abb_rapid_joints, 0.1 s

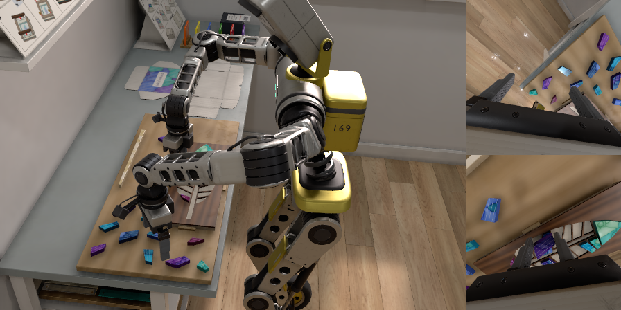R joints 85 21 -101 102 83 -78 -78, 391 -37 82, 0 -1 -100, -34 -94 1, 41. L joints -32 119 15 109 -72 65 -123, 386 379 172, 0 1 -100, 50 -87 -1, 110. Torso joints 429. Base. Camera 180 1257 1097, 3 -80 -60, -100 -6 3
T_ROB_R: MoveAbsJ [84.8,21.1,-101.5,101.9,82.5,-78.3,-78.4], vmax, fine, tool0;
T_ROB_R: g_MoveTo 41.2;
T_ROB_L: MoveAbsJ [-31.7,119.0,15.2,109.5,-71.9,64.7,-122.7], vmax, fine, tool0;
T_ROB_L: g_MoveTo 110.0;
Set_torso [429.2];
Set_base [0.0,0.0,0.0];

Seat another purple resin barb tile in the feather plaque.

T_ROB_R: MoveAbsJ [85.5,18.1,-102.7,104.2,82.6,-77.5,-98.5], vmax, fine, tool0;
T_ROB_R: g_MoveTo 39.7;
Set_base [-0.1,0.0,0.0];
